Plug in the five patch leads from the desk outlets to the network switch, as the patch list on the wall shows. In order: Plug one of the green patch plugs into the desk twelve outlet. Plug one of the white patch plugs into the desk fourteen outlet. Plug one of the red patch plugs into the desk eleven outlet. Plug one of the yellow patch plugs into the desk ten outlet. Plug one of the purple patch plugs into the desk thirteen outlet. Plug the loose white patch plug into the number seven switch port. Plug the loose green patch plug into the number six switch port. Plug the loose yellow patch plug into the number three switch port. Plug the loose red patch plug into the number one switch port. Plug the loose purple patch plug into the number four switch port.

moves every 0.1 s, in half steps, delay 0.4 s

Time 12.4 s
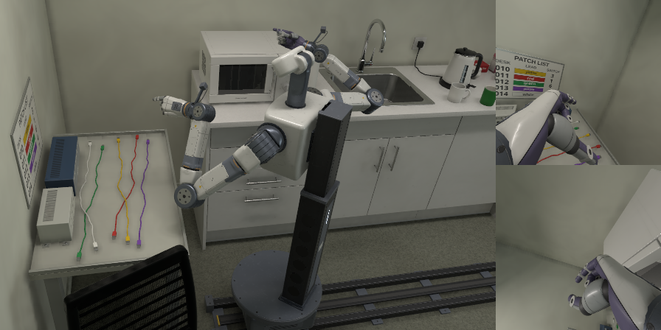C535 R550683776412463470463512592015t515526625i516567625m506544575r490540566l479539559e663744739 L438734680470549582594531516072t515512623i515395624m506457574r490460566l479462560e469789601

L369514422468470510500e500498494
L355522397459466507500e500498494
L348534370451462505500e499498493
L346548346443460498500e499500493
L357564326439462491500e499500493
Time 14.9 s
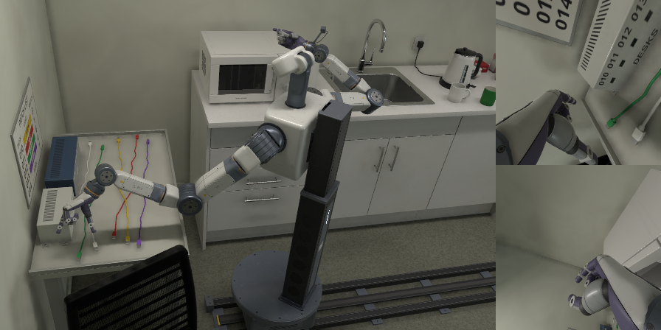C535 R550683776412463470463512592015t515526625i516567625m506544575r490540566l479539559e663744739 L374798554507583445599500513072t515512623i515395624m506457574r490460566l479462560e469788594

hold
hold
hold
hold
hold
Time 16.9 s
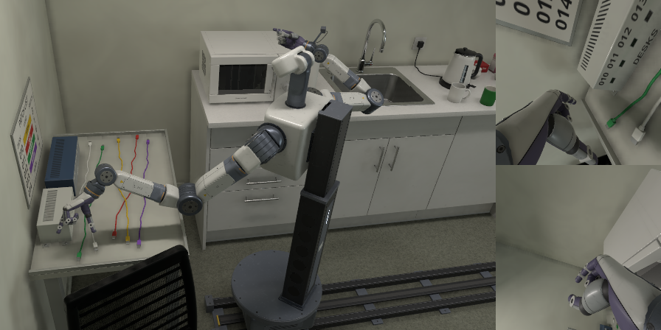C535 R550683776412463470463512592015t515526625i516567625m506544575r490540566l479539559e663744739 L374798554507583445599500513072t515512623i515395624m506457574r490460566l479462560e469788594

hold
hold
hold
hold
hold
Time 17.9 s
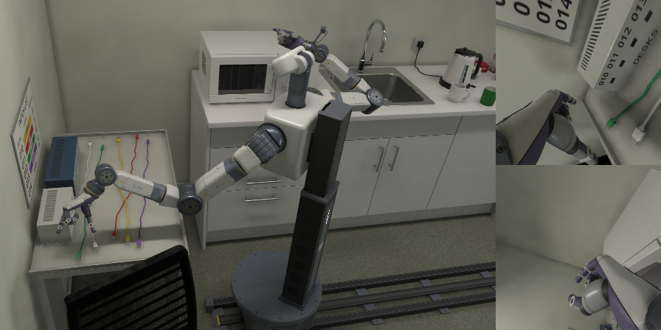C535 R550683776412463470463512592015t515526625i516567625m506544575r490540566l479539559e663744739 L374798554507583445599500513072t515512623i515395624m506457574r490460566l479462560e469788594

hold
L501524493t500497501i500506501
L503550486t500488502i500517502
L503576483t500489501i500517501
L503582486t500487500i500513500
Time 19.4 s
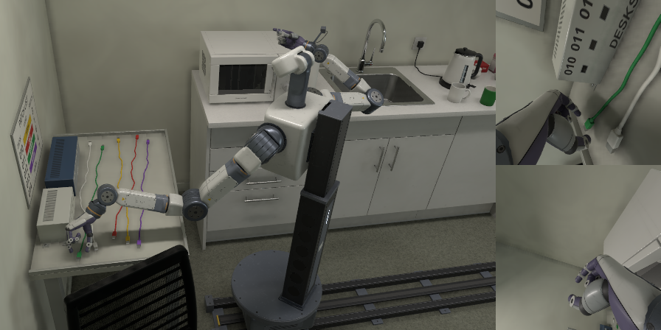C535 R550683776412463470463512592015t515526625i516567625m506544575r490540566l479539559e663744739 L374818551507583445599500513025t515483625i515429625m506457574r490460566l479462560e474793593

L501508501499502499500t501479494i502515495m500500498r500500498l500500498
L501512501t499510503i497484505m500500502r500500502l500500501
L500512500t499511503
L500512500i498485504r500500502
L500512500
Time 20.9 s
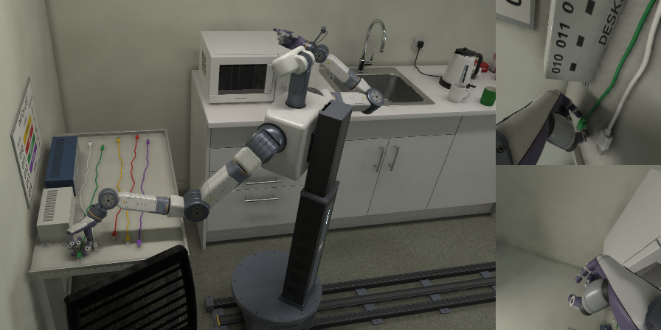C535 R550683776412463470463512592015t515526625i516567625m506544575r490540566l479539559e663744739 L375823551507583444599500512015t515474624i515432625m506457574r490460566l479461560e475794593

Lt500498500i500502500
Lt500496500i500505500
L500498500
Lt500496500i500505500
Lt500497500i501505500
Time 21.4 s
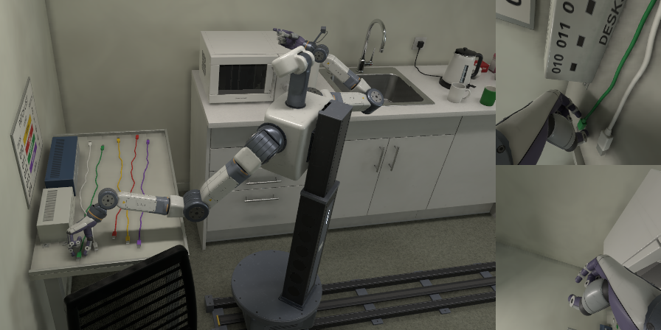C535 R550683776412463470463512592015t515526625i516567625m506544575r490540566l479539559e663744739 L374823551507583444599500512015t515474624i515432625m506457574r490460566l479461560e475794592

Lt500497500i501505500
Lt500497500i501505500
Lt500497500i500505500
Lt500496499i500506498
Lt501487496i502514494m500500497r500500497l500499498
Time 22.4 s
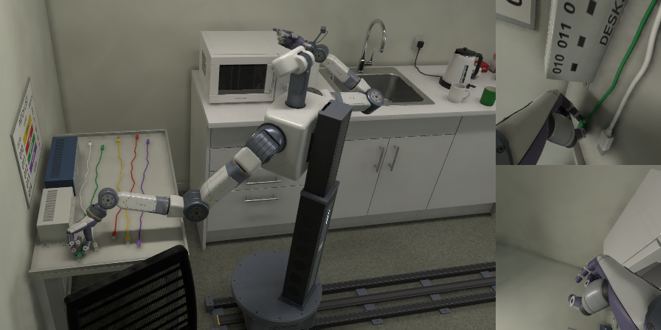C535 R550683776412463470463512592015t515526625i516567625m506544575r490540566l479539559e663744739 L374823551507583444599500512003t515468624i516443625m506456573r490460565l478461559e475794592

Lm500500497r500500497l500500498
hold
Lm500500497r500499497l500500498
hold
Lm500500497l500499498
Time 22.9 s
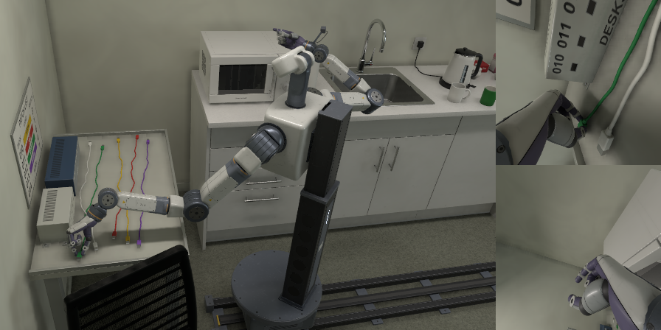C535 R550683776412463470463512592015t515526625i516567625m506544575r490540566l479539559e663744739 L374823551507583444599500512002t515467624i516443625m506456568r490460560l479460554e475794592

hold
L501486501500502500500m500499498r499499499
L501468504500504500500
L501450507500516500500
L499440510500528500500r500498499l500499500
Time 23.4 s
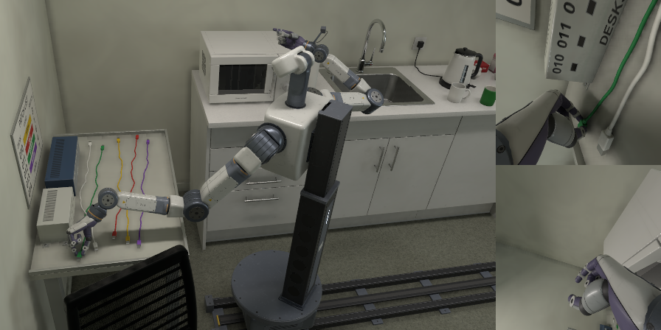C535 R550683776412463470463512592015t515526625i516567625m506544575r490540566l479539559e663744739 L374823551507583444599500512002t515467624i516443625m506456565r490459557l479460552e475794592

L502436513503536500500
L503436517503540500500
L503440525501540499500
L505446535501540499500
L505458547503538500500
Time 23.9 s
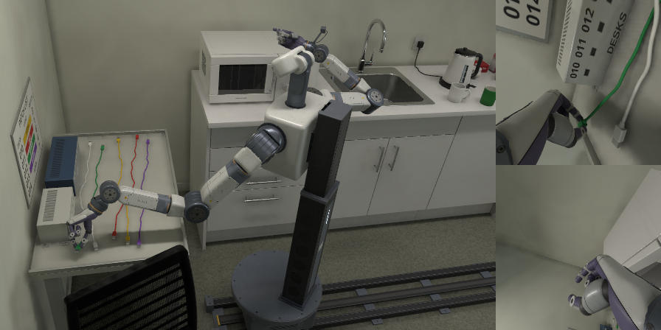C535 R550683776412463470463512592015t515526625i516567625m506544575r490540566l479539559e663744739 L374812553500583444600500499002t515467624i516443625m506455563r490457556l478459551e475794591

L505470555503540500500
L505482561501540499500
L506488562501540499500
L505492564503538500500
L506494565503538500500
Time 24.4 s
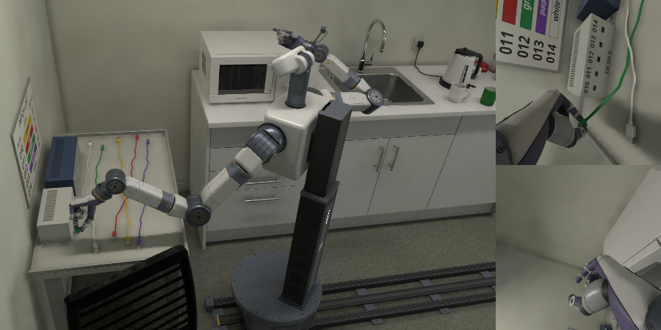C535 R550683776412463470463512592015t515526625i516567625m506544575r490540566l479539559e663744739 L375799562481584448594500465002t515467624i516443625m506455563r490457556l478458551e477794586

L506496565503538500500
L505494564503540500500e497500506
L503494562501540499500
L502496564501540499500
L499506561501538499500
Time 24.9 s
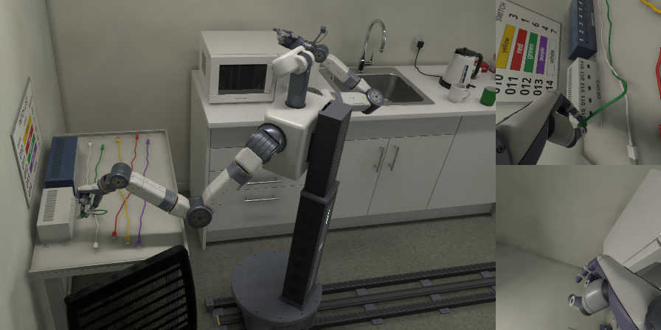C535 R550683776412463470463512592015t515526625i516567625m506544575r490540566l479539559e663744739 L375796578465584458577500436002t515467624i516443625m506455563r490457556l478458551e478795585

L493518555504538499500
L483534540503540500500
L475548520503540500500
L470558502503534500500
L467560493503526500500
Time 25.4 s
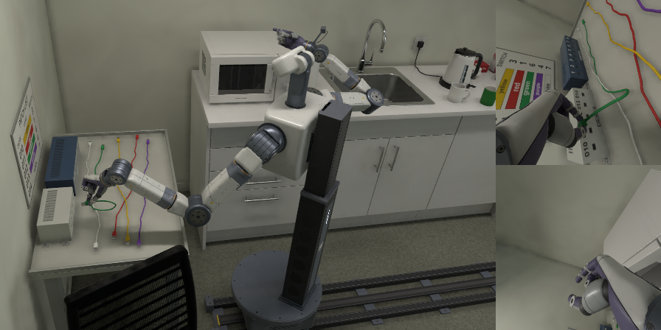C535 R550683776412463470463512592015t515526625i516567625m506544575r490540566l479539559e663744739 L375796594454585473551500414002t515467624i516443625m506455563r490457556l478458551e477795586

L469548492500516500500
L473530493
L482512496
hold
L499500499
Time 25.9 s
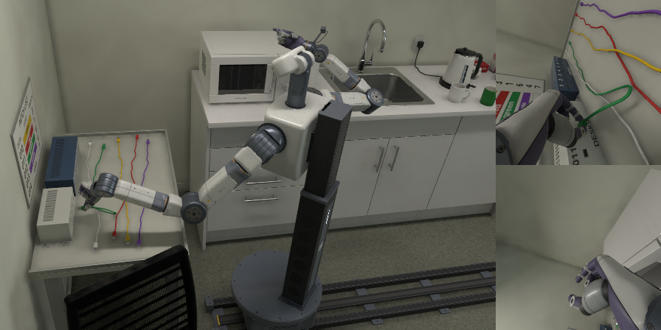C535 R550683776412463470463512592015t515526625i516567625m506544575r490540566l479539559e663744739 L369809598449585489524502403002t515467624i516443625m506455563r490457556l478458551e473791585

hold
hold
hold
hold
Lt505477491
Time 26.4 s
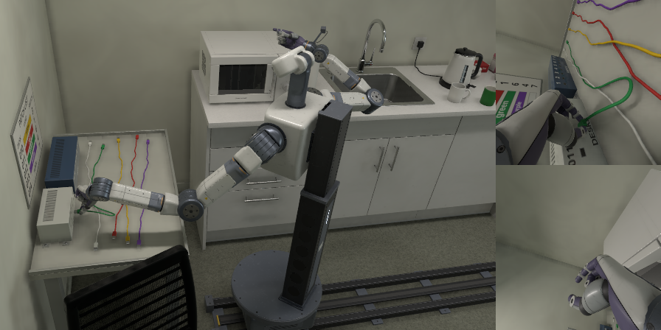C535 R550683776412463470463512592015t515526625i516567625m506544575r490540566l479539559e663744739 L365812597449585489523501403002t515467624i516443625m506455563r490457556l478458551e471788585

hold
hold
L496500501500498503500
L493502501499496504500
L492502500
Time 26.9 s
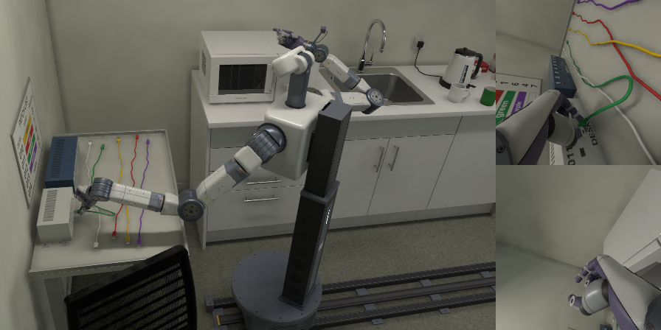C535 R550683776412463470463512592015t515526625i516567625m506544575r490540566l479539559e663744739 L365812597449585489523501403002t515467624i516443625m506455563r490457556l478458551e471788585

L492500500
L493500499
L493500499
L493500499
L491498497
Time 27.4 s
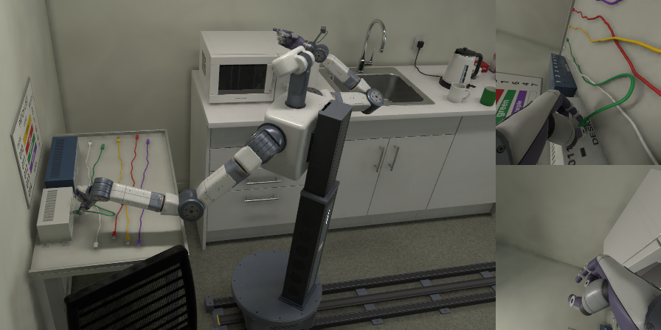C535 R550683776412463470463512592015t515526625i516567625m506544575r490540566l479539559e663744739 L364812597447584488525501403002t516467624i516443625m506455563r490457556l478458551e471788586

L490500496
L489502494
L486502492t501477491
L500502500
hold
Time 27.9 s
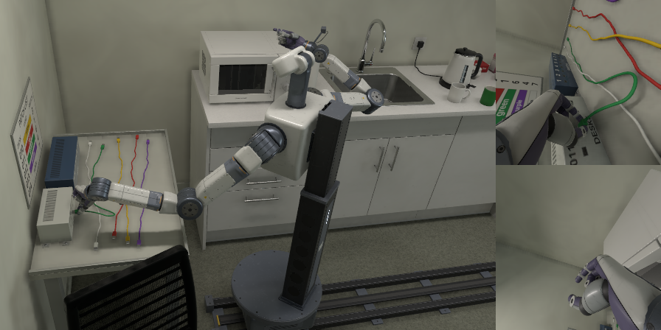C535 R550683776412463470463512592015t515526625i516567625m506544575r490540566l479539559e663744739 L363812597447584488524501403002t517467624i516444625m506455563r490457556l478458551e469787586

L503504500
hold
hold
hold
L493500499t503473488i505526487
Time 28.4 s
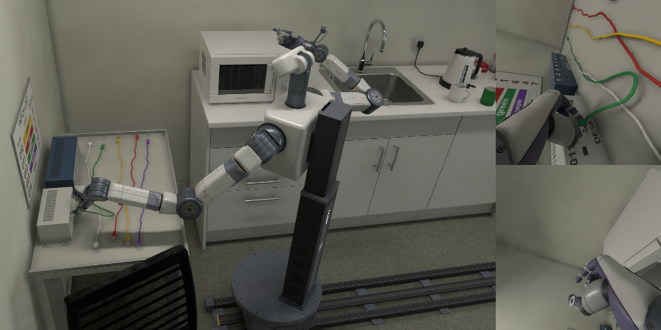C535 R549683776412463470463512592015t515526625i516567625m506544575r490540566l479539559e663744739 L362812597447584488525501403002t516466624i516443625m506455563r490457556l478458551e469787586

L487500496t504465483i507533481
L480500495t504464482i507534480
L477502492
hold
L483504492i507535479
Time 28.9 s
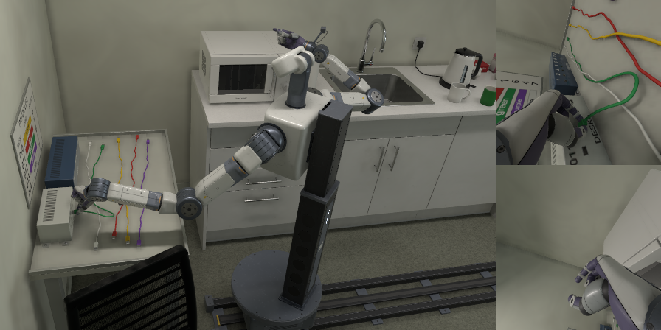C535 R550683776412463470463512592015t515526625i516567625m506544575r490540566l479539559e663744739 L362812597447584488524501403002t516466624i516443625m506455563r490457556l478458551e469786586

Lt501465482
hold
hold
L493506496t500481493i503519492
L501506496t499500500i500501500
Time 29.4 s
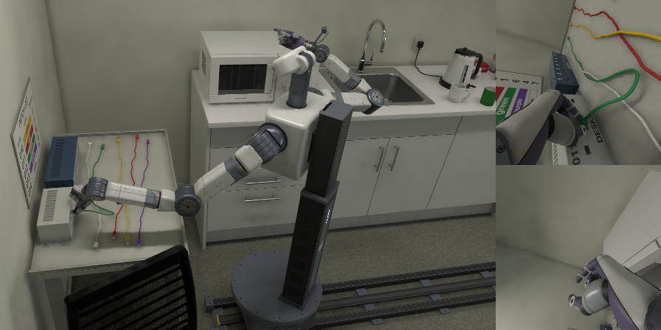C535 R551683777412463470463512592015t515526625i516567625m506544575r490540566l479539559e663744739 L361811597448584488524501403001t520466624i517443625m506455563r490457556l478458551e467784586

L510508499499500504500t500502500i500498500
L517508503497502503500t500504500i499497500
L523506505497504503500t499506500i499494499m500500502r500501502l500501501
L524502507499502501500t498506500i499493499m500499504r500504504l501502505
L516502504t497503501i499495500m500501507r500501505l500501503
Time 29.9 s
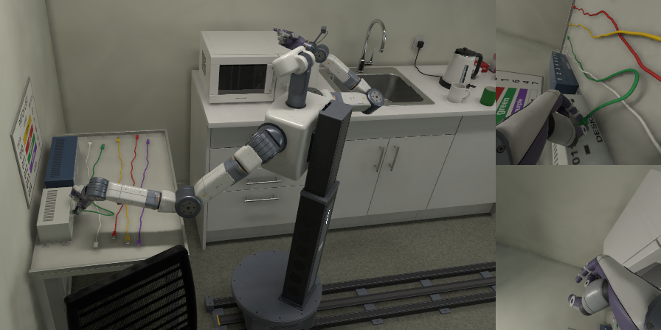C535 R550683776412463470463512592015t515526625i516567625m506544575r490540566l479539559e663744739 L361812597447584488524501403003t519467624i517441626m506455563r490457556l478458551e468785586

Lm500501504r500503505l501502504
Lt498499500m500502505r500500506l501502503
Li500501500m500501504
Ll500500502
Lt499496500i500505500m500499503r500500502l500499502
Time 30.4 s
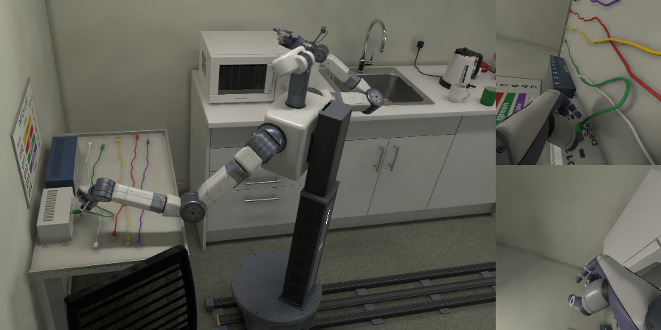C535 R550683776412463470463512592015t515526625i516567625m506544575r490540566l479539559e663744739 L366813598446583487523500403014t517473624i515434625m506456568r490459560l478460555e472790585

Li500505500
Li500505500
Lt500497500i501506500
Lt500497500i501505500
Lt500497500i501506500
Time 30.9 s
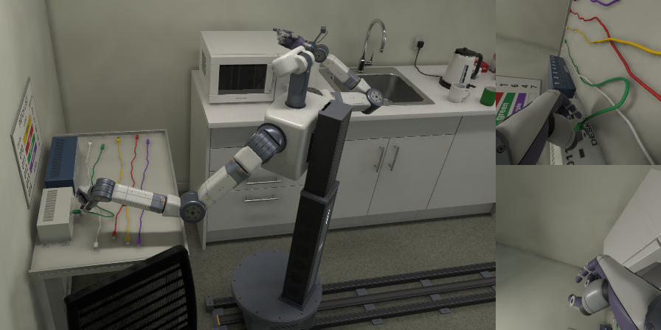C535 R550683776412463470463512592015t515526625i516567625m506544575r490540566l479539559e663744739 L366813598446583487523500403011t515472624i515435626m507457573r490460566l479461558e472790585

Lt500496500i501506500
Lt500496500i501506500
Lt499500500
Lt500492498i501510497m500500499r500500499
L500502500t501484495i502517493m500500497r500500497l500500497
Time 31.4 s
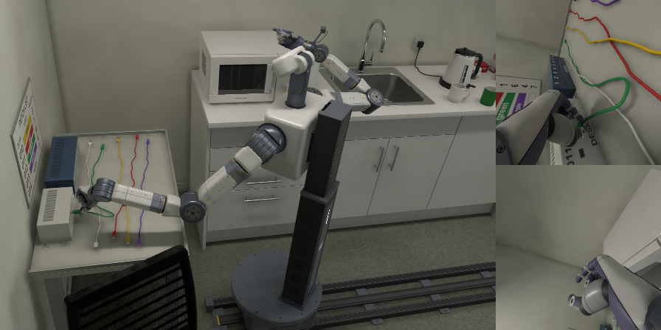C535 R550683776412463470463512592015t515526625i516567625m506544575r490540566l479539559e663744739 L366813597446583487523500403001t515466624i516444626m507456574r490460566l479461559e472790585

Lt502482494i503518492l501500497
L499500499t501488497i502512496m500500497r500500497
L496498499m500500497r500500497l501499498
L490496496t501489497m500500497r500500497l500500498
L484498493t501485495i503515494m500500497r500500497l500500498
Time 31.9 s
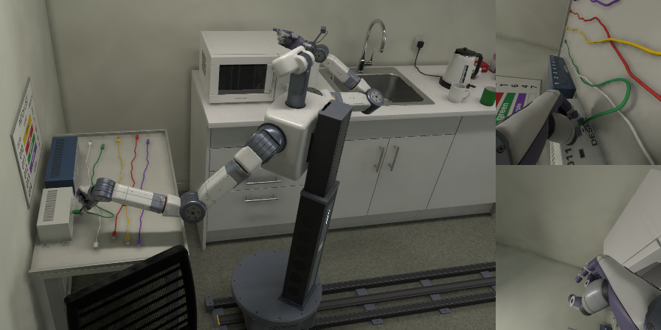C535 R550683776412463470463512592015t515526625i516567625m506544575r490540566l479539559e663744739 L366813598446583487523500403000t515464624i516447626m507456572r490460565l479461558e472790585

L479498490t501483494i503517493m500500497r500500497l500500498
L474500489t500480493i503519492m500500497l500499498
L473500487t499478492i502522490m500500497r500499497l500499498
L470502488t498476491i502524489m500500497l500499498
Lt499476490i504525488
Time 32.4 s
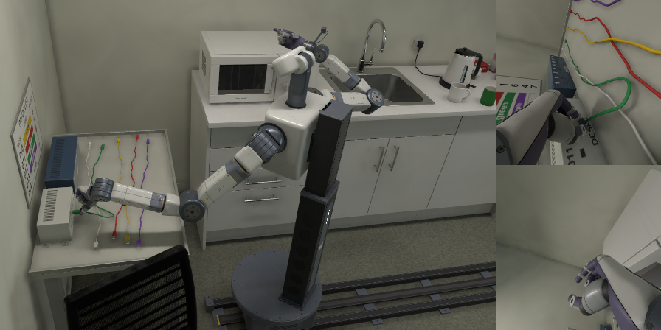C535 R550683777412463470463512592015t515526625i516567625m506544575r490540566l479539559e663744739 L365812597446583487523500403000t518464625i518448626m507456568r490460560l479460554e471789585

Li504525488m500499498r499499499l500499499
L482504490
L489504492
L499504493r500499499
L506504497
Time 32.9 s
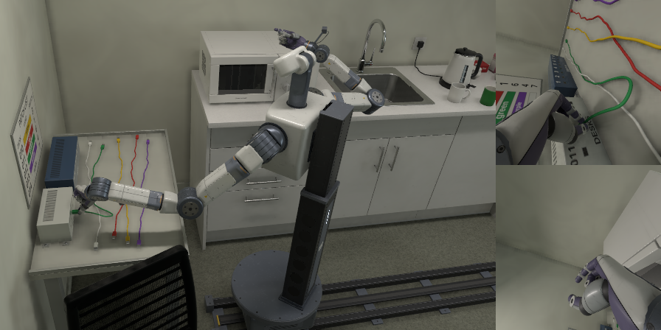C535 R551683777412463470463512592015t515526625i516567625m506544575r490540566l479539559e663744739 L363812597447584488522500402000t519464625i517448626m507456564r490459557l478459551e469786585

L510504499
hold
hold
Lt500481493i503520492r500499500
Lt500487496i503514495m500501501r500500501l500500501
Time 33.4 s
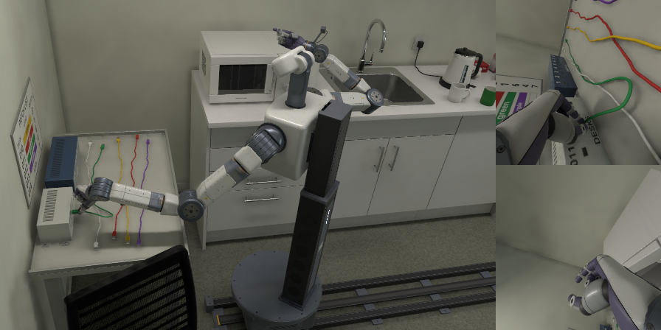C535 R549683776412463470463512592015t515526625i516567625m506544575r490540566l479539559e663744739 L364812597445583487523500403000t517463624i516448626m507455563r490458556l478458551e471788585

L500500500500500500500t499492498i501509497m500501503r500500502l501501502
Li500510497m500501504r500501503l501501503
Lm500501504r500501503l501501503
L501500499
Lt500491497m500500503r500500502l500501502
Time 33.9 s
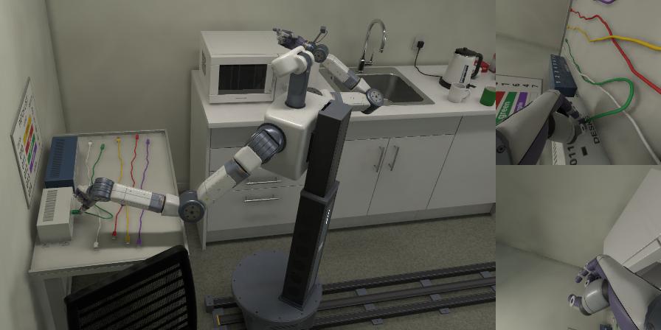C535 R549683776412463470463512592015t515526625i516567625m506544575r490540566l479539559e663744739 L364812597445583487523500403000t516463624i519448626m507455563r490458557l478458551e472789585

Lt500492497i501509497r500500502
L503502500t500497499i500502499m500500503l500500502
L503504500t500506500i499491500m500500504r500500502l500500502
L503504500501500499500t500511500i498482501m500500505r500500502l500500503
Lt500511500i498482499r500500502l500500502
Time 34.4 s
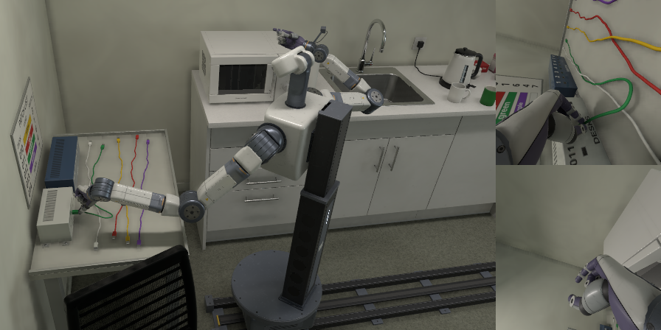C535 R549683776412463470463512592015t515526625i516567625m506544575r490540566l479539559e663744739 L364812597445583487523500403000t516463625i517448626m507456569r490459561l479460555e472789585

Lt500507500i499490499r500500502
Li500498499l501500501
Li500501500
Lr500501501
Ll500501501
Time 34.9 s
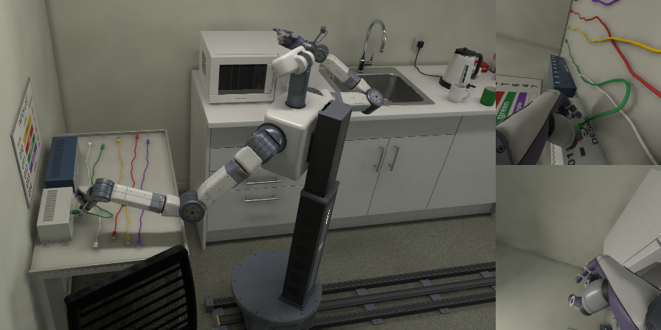C535 R550683776412463470463512592015t515526625i516567625m506544575r490540566l479539559e663744739 L365812597446583488523501403014t515473625i515432626m507456574r490459564l478460558e472789585

L500494500t500499500r500501501
L506476503
L513458504500496500500
L520448505499488499500
L524446507500476500500
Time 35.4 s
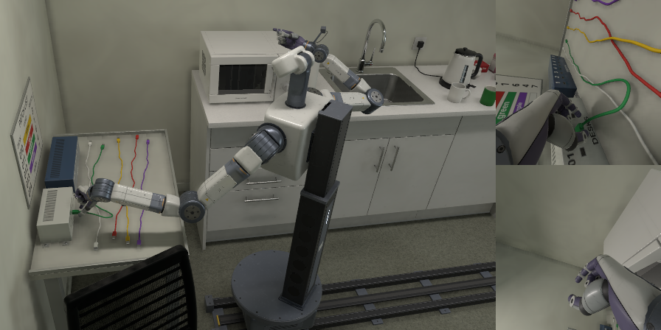C535 R550683776412463470463512592015t515526625i516567625m506544575r490540566l479539559e663744739 L365812597446583488523501403016t515475625i515432626m507456575r490460566l479461560e472789585

L526450508500468500500
L528458505500462500500
L528464494500460500500
L528474483500460500500e517520517
L527486470501460499500
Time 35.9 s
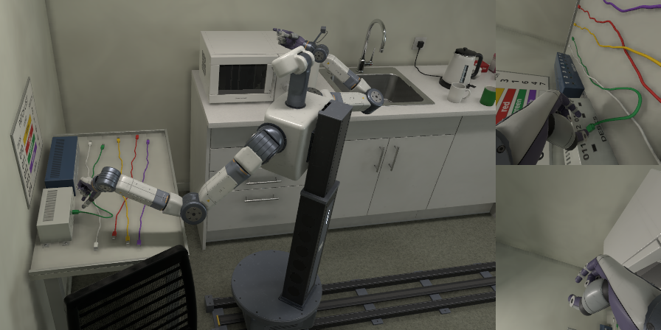C535 R550683776412463470463512592015t515526625i516567625m506544575r490540566l479539559e663744739 L369801598447583482534501406015t515474625i515432626m507456575r490460566l479461560e473790584

L522498463501460499500
L518508456500458500500
L514512455499458499500
L512514456499460499500
L512516456500460500500
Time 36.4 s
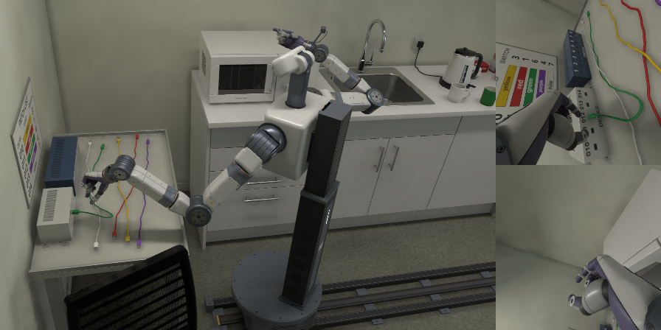C535 R550683776412463470463512592015t515526625i516567625m506544575r490540566l479539559e663744739 L376794594457583466563501423015t515474625i515432626m507456575r490460566l479461560e478796587

L512516456500460500500
L512516456500460500500
L512520459499460499500
L511524460499460499500
L510528462499460499500
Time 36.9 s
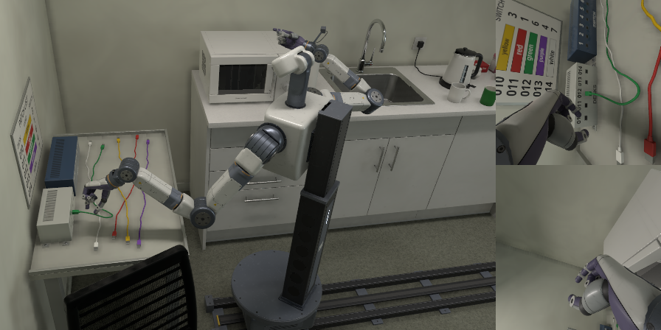C535 R550683776412463470463512592015t515526625i516567625m506544575r490540566l479539559e663744739 L380798582472584453586501449015t515474625i515432626m507456575r490460566l479461560e482799589

L508534466500460500500
L507538470500460500500
L504542473500460500500
L501546479500460500500
L501548484500462500500
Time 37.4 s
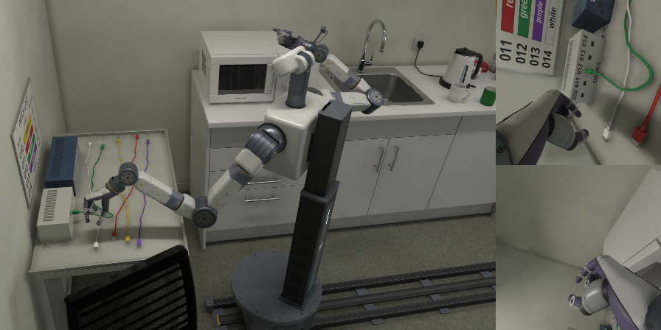C535 R550683776412463470463512592015t515526625i516567625m506544575r490540566l479539559e663744739 L384803572490584446598500482015t515474625i515432626m507456575r490460566l479461560e483801592

L501544490497472500500
L500536494497484500500
L500520497
hold
hold
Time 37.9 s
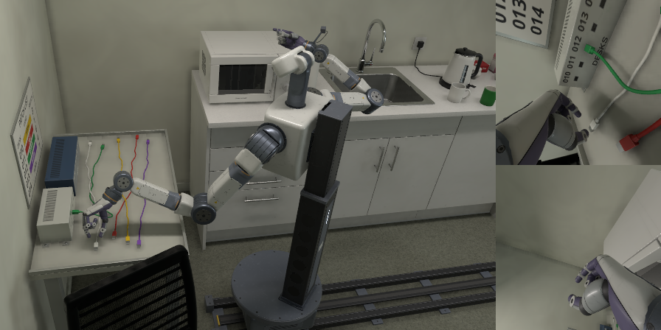C535 R550683776412463470463512592015t515526625i516567625m506544575r490540566l479539559e663744739 L386815566509584446599500516015t515474625i515432626m507456575r490460566l479461560e482801597

L500510497
L500520497
L500524497
L501520499
L501512499501500499500
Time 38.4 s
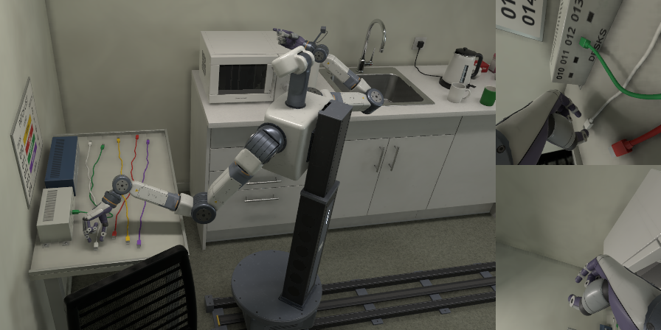C535 R550683776412463470463512592015t515526625i516567625m506544575r490540566l479539559e663744739 L386818565511583446598500520015t515474625i515432626m507456575r490460566l479461560e482801598

hold
hold
hold
Lt500495500i500506500
hold
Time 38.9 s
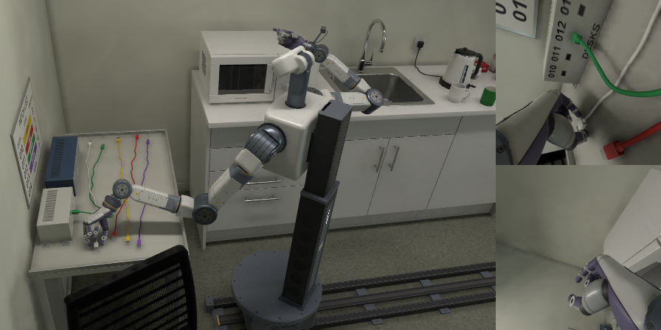C535 R550683776412463470463512592015t515526625i516567625m506544575r490540566l479539559e663744739 L386823565511584446598500520015t515474625i515432626m507456575r490460566l479461560e484802598

Lt500495500i500506500
Lt500495500i501506500
Lt500495500i501506500
Lt500495500i501506500
Lt500496498i501505498
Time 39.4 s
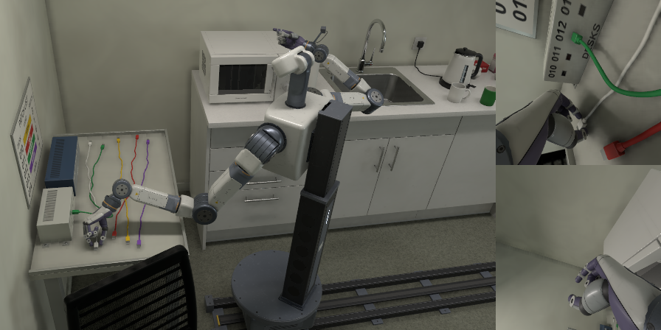C535 R550683776412463470463512592015t515526625i516567625m506544575r490540566l479539559e663744739 L386823565511584446598499520008t515470625i515437626m507456575r490460566l479461560e483802598

Lt501487495i502514494m500500497r500500498l500499498
Lt502478491i504522490r500500497l501500497
Lt502476491i504523490m500500497
Lm500500497r500500497l501499497
Lt503478491m500500497r500500497l501500497
